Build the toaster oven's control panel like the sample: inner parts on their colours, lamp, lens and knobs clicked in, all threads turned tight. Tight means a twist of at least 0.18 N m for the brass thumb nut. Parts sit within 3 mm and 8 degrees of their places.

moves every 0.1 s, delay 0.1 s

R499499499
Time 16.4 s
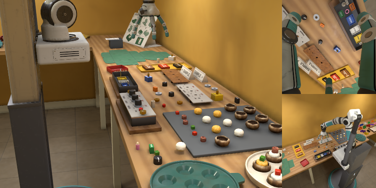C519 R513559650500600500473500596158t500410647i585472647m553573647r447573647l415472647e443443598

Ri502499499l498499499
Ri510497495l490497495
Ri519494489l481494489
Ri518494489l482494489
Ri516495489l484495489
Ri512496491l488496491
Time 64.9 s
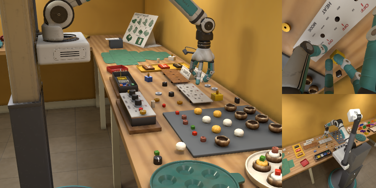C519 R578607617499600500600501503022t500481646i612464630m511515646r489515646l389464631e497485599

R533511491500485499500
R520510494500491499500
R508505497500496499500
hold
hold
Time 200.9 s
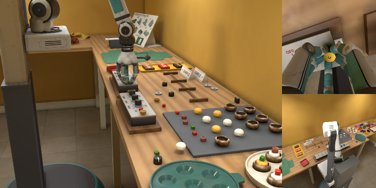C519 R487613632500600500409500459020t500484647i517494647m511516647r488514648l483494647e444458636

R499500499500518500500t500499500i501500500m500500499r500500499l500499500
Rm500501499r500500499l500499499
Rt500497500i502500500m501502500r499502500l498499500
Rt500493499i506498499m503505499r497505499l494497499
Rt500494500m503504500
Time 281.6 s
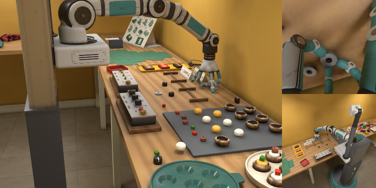C519 R593631665500600500593500536028t500478631i606466635m513518631r487517631l395466636e516522615

R499492499i495502504l504501503
R499489499i496501503l506502504
R499487499i496502503
R497485499500501500500i499500500l502501501
R489477500500502500500l502501501
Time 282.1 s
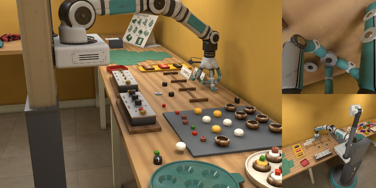C519 R593627665501600500593499536028t500478631i599468641m513518631r487517631l403468642e516518615

R478468502500503500500i500500499l502501501
R463464505500506500500i496501502l503501501
R451466506500508500500i494502503l503501501
R444473507500508500500i493502504l503501501
R441482507500509501500i495502503l504501502
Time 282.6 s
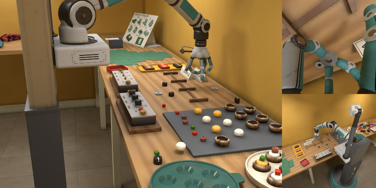C519 R578612667501600500596499527028t500478631i595469642m513518631r487517631l407470643e508494616

R440492507500509501500
R441497508500509501500
R441499508500509501500
R440499508500509501500
R440499507500508501500
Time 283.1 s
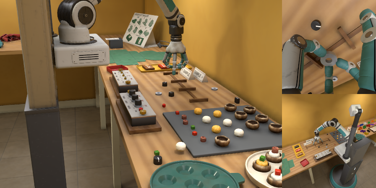C519 R546608672501600500599499511028t500478631i590471645m513518631r487517631l411471645e493475618

R441499507500508501500
R441499508500509500500
R440499508500509500500
R440499508500509501500
R441498507500509501500
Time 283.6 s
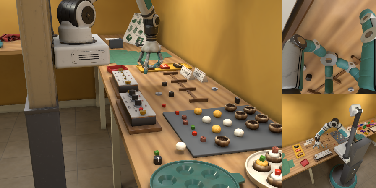C519 R514608676501600500600499494028t500478631i590471645m513518631r487517631l411471645e478467621

R441499507500508501500
R442499508500508500500
R449501507500508500500
R458502505501507501500
R473506502501505501500
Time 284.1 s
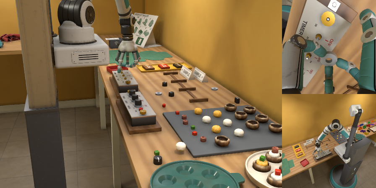C519 R483608681501600499598499479028t500478631i590471645m513518631r487517631l411471645e463463624

R486508501
R494505500500501501500
R498501499
hold
hold
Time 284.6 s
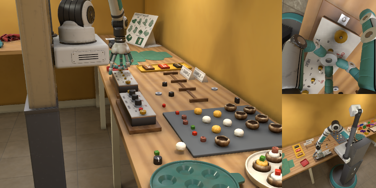C519 R475611682500600500596500474028t500478631i590471645m513518631r487517631l411471645e459463626

hold
R501500500
R502502500
R502503500
R502503500
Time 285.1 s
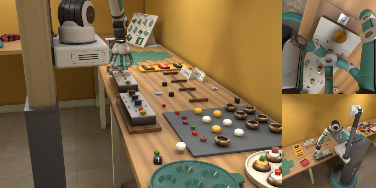C519 R476612682500600500596500474028t500478631i590471645m513518631r487517631l411471645e460464627

R501503500
R500503500
R499504499
R499504499
R499504499
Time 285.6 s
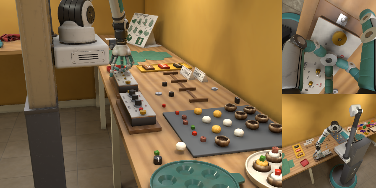C519 R476614682500600500596500474028t500478631i590471645m513518631r487517631l411471645e460466628

R500504499
R500504498
R500503499
R499503499
R499503499
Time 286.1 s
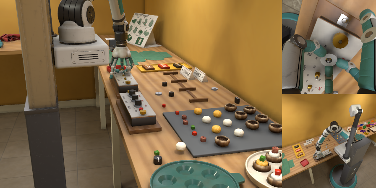C519 R476617682500600500596500474028t500478631i590471645m513518631r487517631l411471645e461467630

R500502499
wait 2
Rt500503498m499497499
R500499499t500501500m500499500r501499500
Rt500499500m500501500r500501500
Rm500501500
Rt500499500m501501500r499501500
R500498499t500499500m501501500r499501500
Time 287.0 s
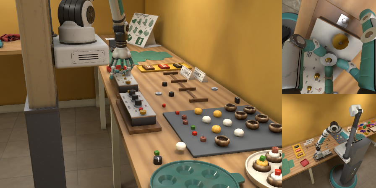C519 R476617682500600500596500474030t500477632i590471645m513519632r487518632l411471645e461468630

R500494499t500498500m502502500r498502500
R500489499m501501500r499501500
R503483498t500496500i506498496m503503500r497504500l493498497
R508480497500498500500t500496501i513496492l487496492
R520485494500496500500i516495490m502503501r498503501l486495491
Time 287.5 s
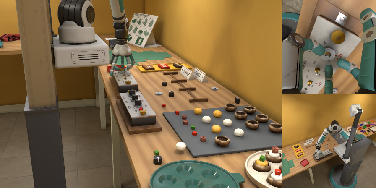C519 R477612682500600500597500474037t500473632i593470643m516521632r484521632l407470644e461465628

R532492490500495500500i513496491r499502501l488496491
R545497488500493500500t500499500i510497492l489496492
R554499486500492499500i507498494l492497493
R557499484500492499500l495498495
R557499484500492500500l498500498
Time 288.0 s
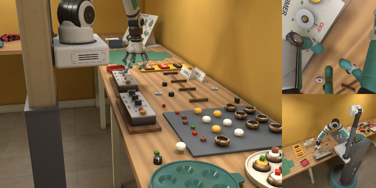C519 R500609677500600500599500486042t500471632i611464631m517523632r483523632l390464631e470464623

R557499484500492500500i501499499l498500498
R557499484500492499500
R557499484500492499500
R556499484500492499500l498499498
R556499484500492499500l495498495
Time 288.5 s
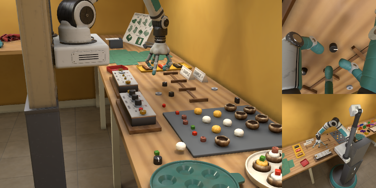C519 R531609669500600500600500501042t500471632i613463629m517524632r483523632l392465634e485469618

R557499484500492499500
R557499484500492499500
R557499484500492499500l498499498
R556499485500492500500l498499498
R556501485500492500500
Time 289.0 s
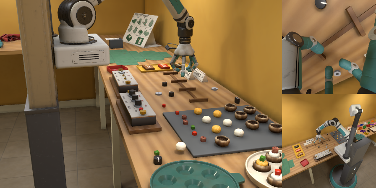C519 R562609661500600500599500517042t500471632i612463629m517524632r483523632l391464633e500479614

R557508484500492499500l496499496
R556517484500492499500
R552525485500492499500
R546528487500492499500
R532523491500494499500
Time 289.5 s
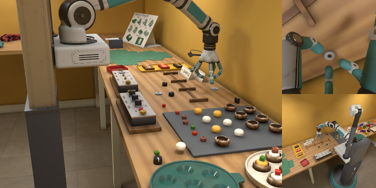C519 R592618654499600500595501532042t500471632i612463629m517524632r483523632l391465633e515500610

R519515494501497499500
R508506497
hold
R499498500500500499500
hold
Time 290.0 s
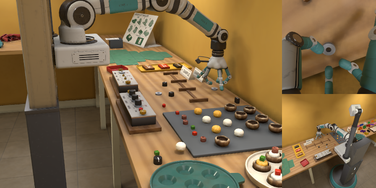C519 R600624652500600500593500536042t500471632i612463629m517524632r483523632l391465633e520515608

R499499499
R498502499
R498506499
R497513499
R497517499
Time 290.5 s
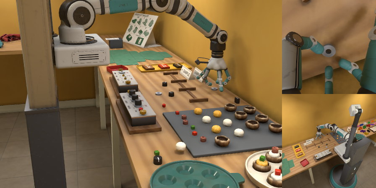C519 R600626652500600500593500536042t500471632i612463629m517524632r483523632l391465633e520516608

R498514499
R499509499t500502500m499499500r501499500
R499504498t500505500m497496500r503496500
R500501499t500505500
Rt500504500m497496500r503496500
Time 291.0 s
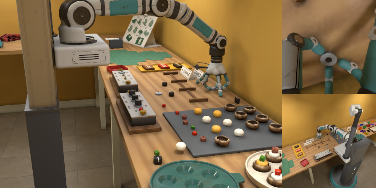C519 R599632652500600500593500536037t500474632i612463629m516521632r484521632l391465633e520520609

Rt500504500m497496500r503496500
Rm497496500
R498500498t500504500m497496500r503496500
Rt500500499m500500499r501500499
Rt500502498i498501501m499498498r502498498l498499498
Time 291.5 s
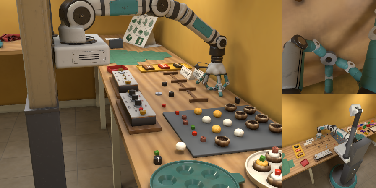C519 R600632652500600500593500536027t500478633i612463629m513517633r487518633l391465633e520521609

Rt500504497i495502505m498497497r503497497l501500501
Ri494502505l504502504
R499499499500500500500i494502505m497496498r502496498l506502505
R499497499t500504498i492503506l507502506
R499495499i493502505l507502505
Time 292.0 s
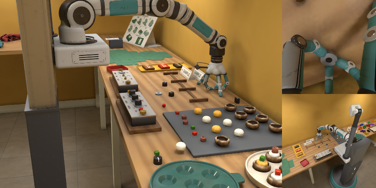C519 R599631652500600500593500536027t500479632i606465635m513517632r487517632l393465635e520521609

R499494498m497497498l506502504
R499492498i498501502l504501503
R499490499r503497498l506502504
R499488499
R497485499500499500500l502501501
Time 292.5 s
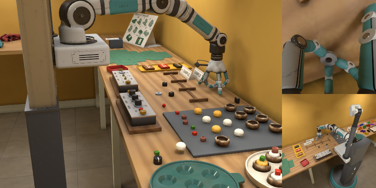C519 R599628652500600500593500536027t500479632i598468641m512517632r487517632l402468641e520517609

R489476500500496500500l501500501
R477468502500493500500l502500501
R463465504500489500500l501500501
R452470505500485500500l499500499
R445479507500483500500
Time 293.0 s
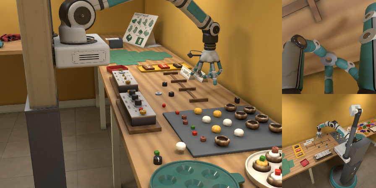C519 R587614653501600500588499548027t500479632i599468641m512517632r487517632l404469642e515498609

R441488507499483501500l497499498
R439494507499483501500
R439497507500482501500
R439499506500482501500
R440499507500483501500
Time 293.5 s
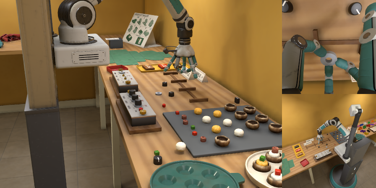C519 R555610657501600500567500574027t500479632i599468641m512517632r487517632l401468640e500476611

R440499507500483500500
R440499507500482500500
R439499507500482501500
R439499507500483501500
R440499507500483501500
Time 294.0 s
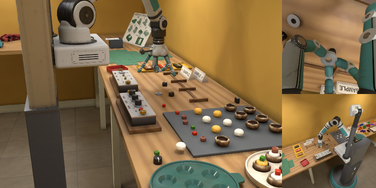C519 R523610662501600500540500592027t500479632i599468641m512517632r487517632l400467640e485466615

R440499507500482501500
R440499507500482501500
R441499507501483500500
R447499506501484500500
R455500504500486501500
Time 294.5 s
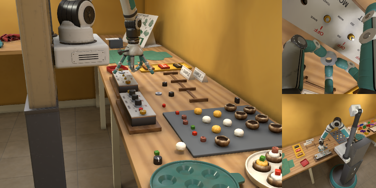C519 R491610666501600500508500600027t500479632i599468641m512517632r487517632l400467640e469460618

R470501502500490501500
R484503501500494501500
R494503500
hold
hold
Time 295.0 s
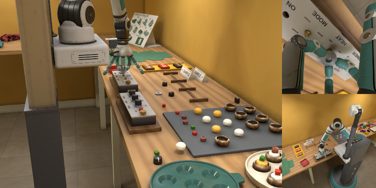C519 R479611667500600500495500600027t500479632i599468641m512517632r487517632l400467640e462459620

hold
R499499499
R499500499
R498501499
R498502499500500501500
R499502499
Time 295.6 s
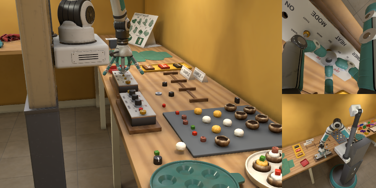C519 R479611667500600500495500600027t500479632i599468641m512517632r487517632l400467640e462459621

R500503499
R500504499
R499504499
R499504499
R500504499
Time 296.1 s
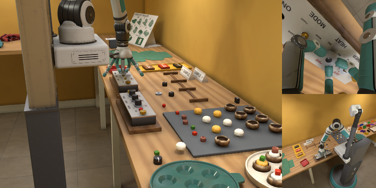C519 R479614667499600500495500600027t500479632i599468641m512517632r487517632l400467640e463461622

R500504499
R500503499
R499503499
R499504499
R500503499
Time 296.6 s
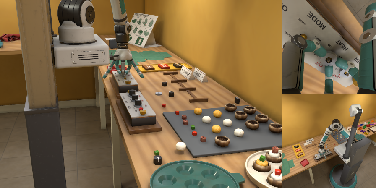C519 R479616667499600500495500600027t500479632i599468641m512517632r487517632l400467640e463462624

R500501499
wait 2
Rt500502499i501500500m499498499r501498499
R500498499t500501500m500499500r500499500
Rt500499500m500501500r500501500
Rm500501500r500501500
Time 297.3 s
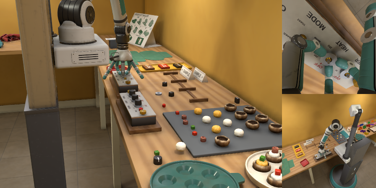C519 R479617667499600500495500600027t500478632i599468641m513517632r487517632l400467640e464463624

Rt500499499i499500501m501501499r499501499
R499498499t500499499m501501499
R499495499t500496500i499500501m502503500r498503500
R500490498t500498500m501501500r499501500
R502483497500498500500t500496500i506498495m503504500r498504500l494498496
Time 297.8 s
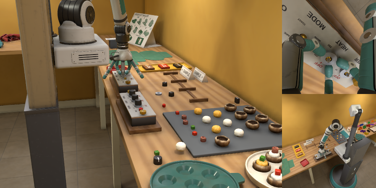C519 R479616667499600500495500600032t500476632i599468641m514519632r485519632l400467640e463462624

R505478495500494500500t500496500i506498496r498504500
R513482489500484500500i510496492m502503501l490497492
R522490482500474500500i508497494m501502501
R531496476500466500500t500500501l493498494
R536498472500462500500i505499495l496499496
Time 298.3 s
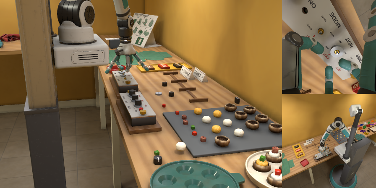C519 R485608663499600500472500596042t500471632i607465635m517523633r483524632l392465634e464457616

R538500470501460500500i505499495l497499497
R539502470501460499500l497499497
R539507470500460499500
R538514469499460499500i501499499
R538520470500460499500l497499497
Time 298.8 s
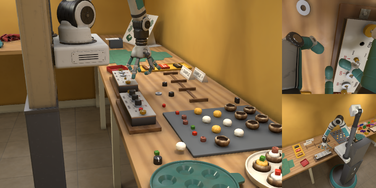C519 R505609648499600500415499553042t500471633i612464629m517524633r483524632l389464631e476457609

R537525472500460499500
R533527474500462499500
R524521481500471499500
R514512487500482499500
R505505494500492499500
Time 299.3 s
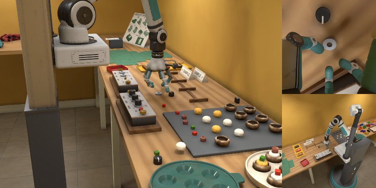C519 R524622634499600500401499488042t500471633i613463629m517524633r483524632l388464630e492466608

hold
hold
hold
R499502499
R499507499
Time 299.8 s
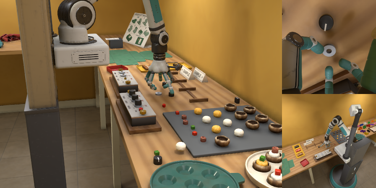C519 R525624633500600500402500481042t500471633i613463629m517524633r483524632l388464630e494467608

R499513499
R499517499
R499514500
R499509499t500502500m499498500r501499501l499499499
R499505499t500506500m497496500r502496501
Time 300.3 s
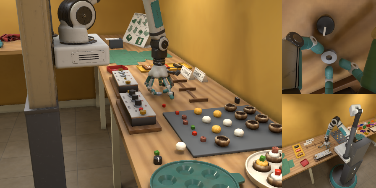C519 R525630633500600500402500481042t500471633i613463629m517524633r483524632l388464630e497472610

Rm497496500r503496500
Rt500505500m497496500r503496500l499500499
Rt500504500m497496500r503496500
Rt500504500m497496500r503496500
Rt500499500m500499500r500499500
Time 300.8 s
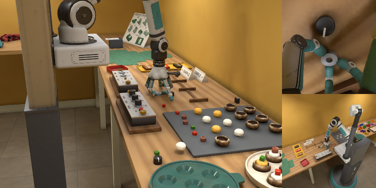C519 R525632633500600500402500481030t500478632i613463629m514519633r486519632l388464630e497473611

Rt500501499i499501501m499499499r501499499l499500499
Rt500503497i496502504m498497497r502497497l502501501
Rt500505497i494502505m497497497l505502504
Ri494502505l506502505
R499498498i494502505m497497498r503497498l506502505
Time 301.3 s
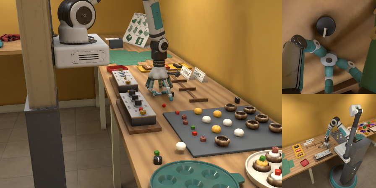C519 R525632633500600500402500481027t500479632i609465633m513517632r487518632l392465634e498474611

R499497498i494502505l506502505
R499496498i494502505
R499495498i494502504l504501503
R499492499i494502504
R499489499i493502504l502500502
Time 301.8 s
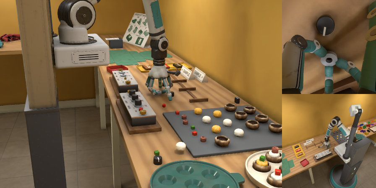C519 R525630633500600500402500481027t500479632i601467639m513517632r487518632l398467639e497472610

R499487499i493502504
R497485500500502500500i493502504
R489477504500511500500i493502504l503501502
R480469508500522500500
R469467512500531500500
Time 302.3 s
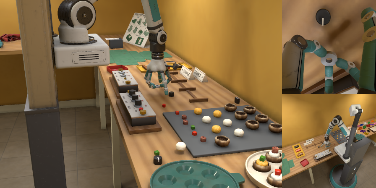C519 R522621635500600500400500493027t500479632i591470644m513517632r487518632l402468641e492466608

R462470516500536500500
R459476517500539500500
R459484517500539500500
R459489517500539501500
R459494517501540501500
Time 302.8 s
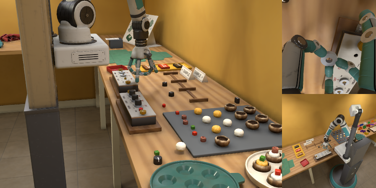C519 R502608643501600499418501557027t500479632i589471645m513517632r487518632l404468642e475455607

R460499517501540500500
R464504515500536500500
R473508510500528501500
R484508506501518501500
R493504502501509501500
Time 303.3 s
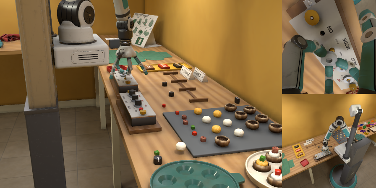C519 R483610651501600499467501594027t500479632i589471645m513517632r487518632l404468642e465454612

hold
hold
hold
R500501499
R500503499
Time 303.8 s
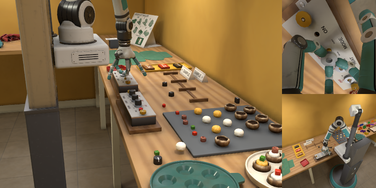C519 R483610652500600500471500596027t500479632i589471645m513517632r487518632l404468642e464455614

R500503499500500501500
R500503499
R500503499
R499504499
R499504499
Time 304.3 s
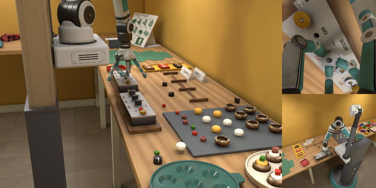C519 R483613652499600500471500596027t500479632i589471645m513517632r487518632l404468642e466456615

R500504499
R500504499
R500504499
R499503499
R499503499
